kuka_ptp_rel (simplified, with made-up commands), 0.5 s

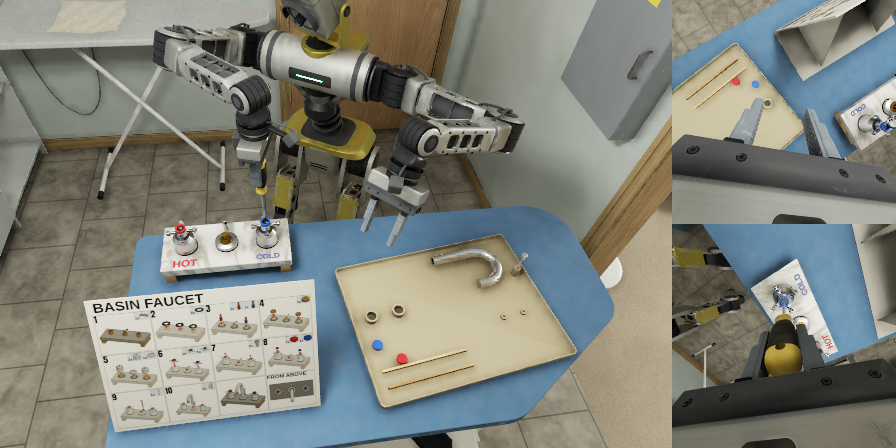R joints 115 7 -94 74 -65 95 -35, 443 23 291, 0 0 -100, 97 23 0, 31. L joints 106 67 -82 102 -90 84 22, 498 319 296, 46 -11 -88, -24 -97 0, 50. Torso joints 432. Base. Camera 1108 427 1040, -61 -20 -76, -36 93 5

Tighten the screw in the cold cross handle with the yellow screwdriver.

R: PTP_REL {A1 -3.96, A2 -0.71, A3 5.85, A4 -0.96, A5 -5.32, A6 4.22, A7 -56.15}
R: GRIP(21.5)
